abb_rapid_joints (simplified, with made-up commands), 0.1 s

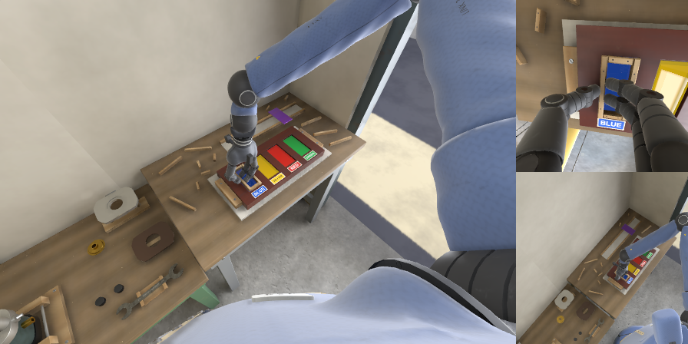R joints 105 26 -127 119 -51 1 -119, 610 -65 66, -5 11 -99, 45 -89 -12, 6, tips 0 -14 176, 15 14 178, -15 14 177. Torso joints 798. Base. Head -13 53. Camera 130 -21 745, 58 -13 -80, -23 -97 0
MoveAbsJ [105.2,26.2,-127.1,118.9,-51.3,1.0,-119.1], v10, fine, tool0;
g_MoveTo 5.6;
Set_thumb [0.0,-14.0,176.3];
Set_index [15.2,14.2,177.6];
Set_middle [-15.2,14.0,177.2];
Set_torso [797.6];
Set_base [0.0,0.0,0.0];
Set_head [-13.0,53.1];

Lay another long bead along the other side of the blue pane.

g_MoveTo 7.1;
Set_thumb [0.0,-15.5,176.3];
Set_index [15.2,15.7,177.5];
Set_middle [-15.2,15.5,177.2];
Set_head [-13.1,52.9];
